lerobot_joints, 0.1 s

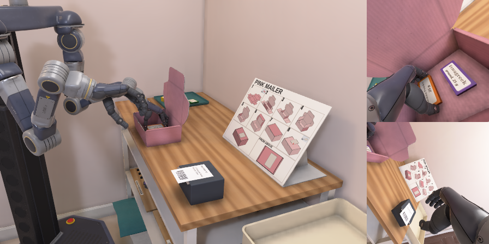R joints 7 31 15 109 39 -91 -64, 551 -217 1107, 57 0 -82, 53 76 37, 47, tips 15 16 124, 21 78 126, 4 78 126, -13 78 122, -28 81 109. L joints 24 0 -26 107 -22 -77 37, 443 255 869, 0 0 -100, -81 -58 0, 81, tips 15 0 124, 21 -97 127, 4 -95 125, -13 -95 121, -27 -95 107. Torso joints 650. Base. Camera 895 -950 1419, -23 90 -38, 97 25 0
{"right_j1.pos": 7.1, "right_j2.pos": 31.4, "right_j3.pos": 14.9, "right_j4.pos": 108.5, "right_j5.pos": 39.3, "right_j6.pos": -90.9, "right_j7.pos": -63.8, "right_grip.pos": 49, "right_thumb_x.pos": 14.6, "right_thumb_y.pos": 16.1, "right_thumb_z.pos": 124.4, "right_index_x.pos": 20.6, "right_index_y.pos": 78.0, "right_index_z.pos": 125.9, "right_middle_x.pos": 3.5, "right_middle_y.pos": 77.7, "right_middle_z.pos": 125.6, "right_ring_x.pos": -12.5, "right_ring_y.pos": 78.3, "right_ring_z.pos": 121.6, "right_little_x.pos": -27.6, "right_little_y.pos": 80.5, "right_little_z.pos": 109.0, "left_j1.pos": 24.3, "left_j2.pos": -0.5, "left_j3.pos": -26.1, "left_j4.pos": 107.1, "left_j5.pos": -22.4, "left_j6.pos": -76.6, "left_j7.pos": 36.8, "left_grip.pos": 84, "left_thumb_x.pos": 14.9, "left_thumb_y.pos": -0.1, "left_thumb_z.pos": 124.3, "left_index_x.pos": 20.7, "left_index_y.pos": -97.2, "left_index_z.pos": 126.8, "left_middle_x.pos": 3.8, "left_middle_y.pos": -94.7, "left_middle_z.pos": 125.1, "left_ring_x.pos": -12.7, "left_ring_y.pos": -94.6, "left_ring_z.pos": 121.4, "left_little_x.pos": -27.4, "left_little_y.pos": -94.7, "left_little_z.pos": 107.0, "t1.pos": 650.1, "forward.pos": 0.0, "left.pos": 0.0, "turn_left.pos": 0.0}

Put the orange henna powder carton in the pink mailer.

{"right_j1.pos": 7.1, "right_j2.pos": 31.5, "right_j3.pos": 14.9, "right_j4.pos": 108.5, "right_j5.pos": 39.3, "right_j6.pos": -90.9, "right_j7.pos": -63.8, "right_grip.pos": 49, "right_thumb_x.pos": 14.6, "right_thumb_y.pos": 16.2, "right_thumb_z.pos": 124.4, "right_index_x.pos": 20.5, "right_index_y.pos": 78.2, "right_index_z.pos": 125.9, "right_middle_x.pos": 3.6, "right_middle_y.pos": 77.8, "right_middle_z.pos": 125.5, "right_ring_x.pos": -12.5, "right_ring_y.pos": 78.4, "right_ring_z.pos": 121.5, "right_little_x.pos": -27.6, "right_little_y.pos": 80.3, "right_little_z.pos": 108.8, "left_j1.pos": 24.3, "left_j2.pos": -0.4, "left_j3.pos": -26.1, "left_j4.pos": 107.0, "left_j5.pos": -22.4, "left_j6.pos": -76.7, "left_j7.pos": 36.8, "left_grip.pos": 86, "left_thumb_x.pos": 14.9, "left_thumb_y.pos": 1.5, "left_thumb_z.pos": 124.3, "left_index_x.pos": 20.7, "left_index_y.pos": -98.3, "left_index_z.pos": 126.8, "left_middle_x.pos": 3.8, "left_middle_y.pos": -97.2, "left_middle_z.pos": 125.1, "left_ring_x.pos": -12.7, "left_ring_y.pos": -97.2, "left_ring_z.pos": 121.5, "left_little_x.pos": -27.4, "left_little_y.pos": -96.7, "left_little_z.pos": 106.0, "t1.pos": 650.0, "forward.pos": 0.0, "left.pos": -0.1, "turn_left.pos": 0.0}
